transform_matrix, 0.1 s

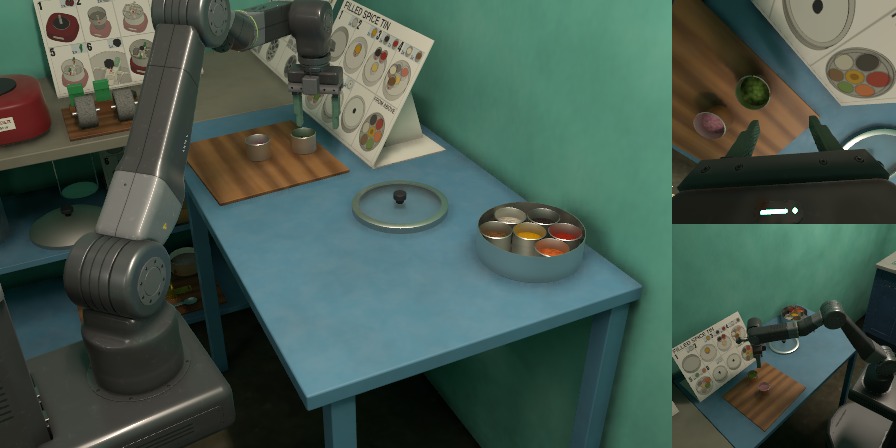R 610 360 101, 0 0 -100, 70 -72 0, 71. Base. Camera -105 -955 743, 42 74 -52, 86 -51 -4
matrix: 0.716 0.698 -0.003 0.610 0.698 -0.716 -0.003 0.360 -0.004 0.000 -1.000 0.101; gripper: 0.071
base: 0.000 0.000 0.000

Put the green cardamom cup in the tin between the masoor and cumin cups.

matrix: 0.737 0.676 -0.003 0.602 0.676 -0.737 -0.002 0.405 -0.003 -0.001 -1.000 0.089; gripper: 0.072
